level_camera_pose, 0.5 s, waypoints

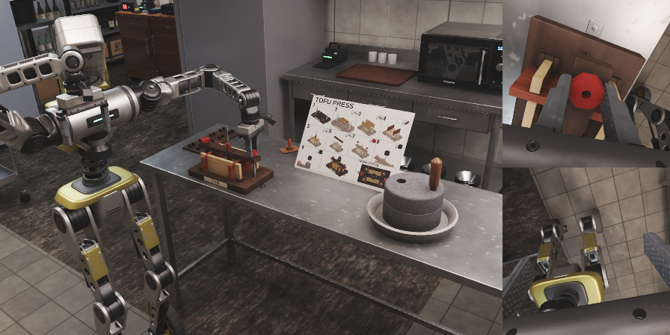R -482 501 1260, 0 100 0, -68 0 -73, 110. L -41 774 1673, 0 100 0, -52 0 -85, 31. Base. Camera 1760, -3 45 89, 100 6 0
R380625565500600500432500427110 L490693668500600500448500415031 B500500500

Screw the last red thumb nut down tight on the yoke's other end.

L490693668500600499432499426025
